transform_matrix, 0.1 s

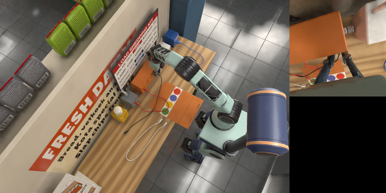R 549 -119 60, 0 0 -100, 0 -100 0, 24. Base. Camera 166 489 1451, 24 -27 -93, -85 -52 -7
matrix: 1.000 -0.001 0.001 0.549 -0.001 -1.000 0.002 -0.119 0.001 -0.002 -1.000 0.060; gripper: 0.024
base: 0.000 0.000 0.000

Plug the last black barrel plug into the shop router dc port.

matrix: 1.000 0.016 0.001 0.540 0.016 -1.000 0.003 -0.108 0.001 -0.003 -1.000 0.073
